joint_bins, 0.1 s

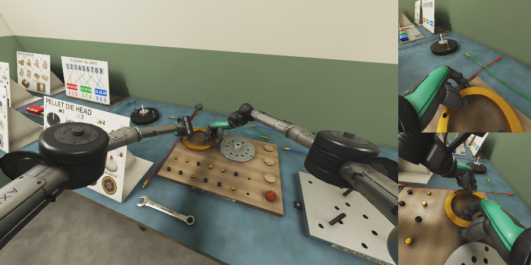R joints 74 24 -82 40 123 -59 -37, 608 -106 40, -31 32 -90, 72 70 0, 18, tips 15 30 124, 24 63 126, 7 63 125, -10 40 66, -22 39 59. L joints 84 1 -113 46 46 -49 131, 705 -1 41, 39 -37 -84, -71 -71 -2, 21, tips 15 -28 125, 24 -61 126, 7 -68 126, -10 -40 66, -22 -39 59. Torso joints 330. Base. Head -5 36. Camera 106 -7 519, 78 -7 -63, -8 -100 0

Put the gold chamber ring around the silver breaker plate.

128 128 128 129 128 128 128 7 128 129 127 128 128 128 128 127 127 128 128 128 128 128 128 128 128 128 129 128 128 128 45 128 128 128 128 130 128 128 129 128 128 128 128 128 128 128 128 128 128 128 128 128
